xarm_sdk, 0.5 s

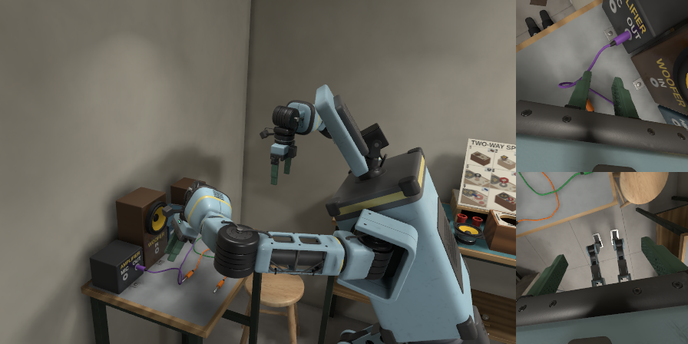R 430 -47 271, 0 0 -100, 0 -100 0, 110. L 631 316 92, 31 36 -88, 77 -64 1, 32. Camera 16 1095 742, 38 -86 -36, -90 -42 6
right.set_servo_cartesian([429.6, -47.4, 271.0, -180.0, 0.0, 0.0])
right.set_gripper_position(850)
left.set_servo_cartesian([631.1, 316.0, 91.8, 179.6, -28.3, 50.7])
left.set_gripper_position(245)

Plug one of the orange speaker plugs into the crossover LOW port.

right.set_servo_cartesian([429.4, -47.1, 271.0, -179.9, -0.1, 0.0])
left.set_servo_cartesian([609.1, 295.5, 80.2, 179.5, -27.7, 71.7])
